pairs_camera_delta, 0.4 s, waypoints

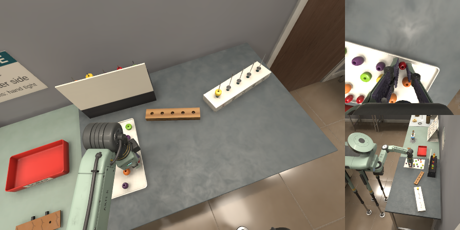R -134 166 612, 10 47 88, 54 72 -44, 18. Base. Camera 1486, -10 -47 -88

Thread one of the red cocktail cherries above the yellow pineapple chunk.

position x=+0 y=-8 z=-11 grip=-3 | base forward=+0 left=+0 turn_left=+0.0
